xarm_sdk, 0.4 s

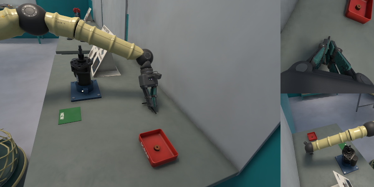R 991 -495 34, -7 -57 -82, -99 11 1, 5. Base. Camera 608 -959 464, 47 70 -53, 86 -50 9
arm.set_servo_cartesian([990.9, -495.1, 34.3, 179.6, -35.2, -95.9])
arm.set_gripper_position(37)
base.move(0.0, 0.0, 0.0)

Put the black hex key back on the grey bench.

arm.set_servo_cartesian([990.7, -495.2, 32.5, 179.6, -35.2, -95.9])
arm.set_gripper_position(0)
base.move(-0.1, 0.0, 0.0)
